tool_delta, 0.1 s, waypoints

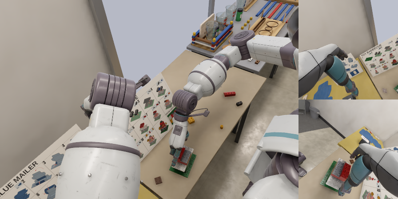R 26 937 513, -1 100 0, -47 0 -88, 85, tips 21 -14 152, 21 128 153, 8 54 93. L -195 547 408, -1 100 0, 77 0 -64, 119, tips 22 14 152, 30 -130 154, 6 -130 154. Base. Camera 1052, -9 74 67, 99 12 0

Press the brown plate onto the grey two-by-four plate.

R500500500500500500499t500504501i500500500m500500499 L500500500499500500500 B501500500
